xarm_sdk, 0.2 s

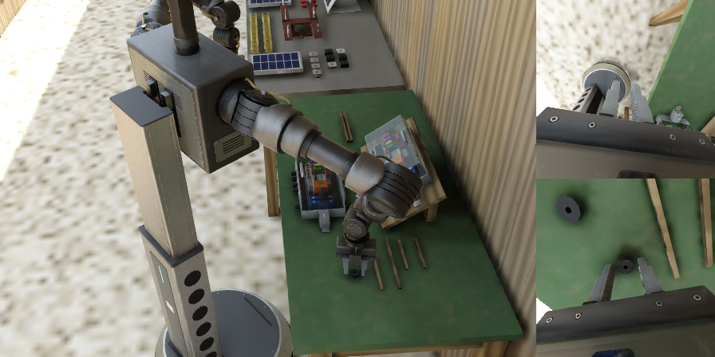R 241 -459 25, 0 0 -100, 67 -75 0, 39. L 394 349 232, 0 0 -100, 81 -59 0, 19. Base. Camera -591 -1209 1329, 45 62 -65, 78 -62 -5
right.set_servo_cartesian([240.8, -459.3, 25.0, 179.8, -0.1, 41.7])
right.set_gripper_position(299)
left.set_servo_cartesian([394.3, 349.4, 231.7, 179.9, 0.0, 53.7])
left.set_gripper_position(143)
base.move(0.0, 0.0, 0.0)

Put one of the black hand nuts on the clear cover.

right.set_servo_cartesian([240.9, -459.3, 15.9, 179.8, -0.1, 41.2])
right.set_gripper_position(0)
left.set_servo_cartesian([394.1, 349.4, 231.6, 179.9, 0.0, 53.7])
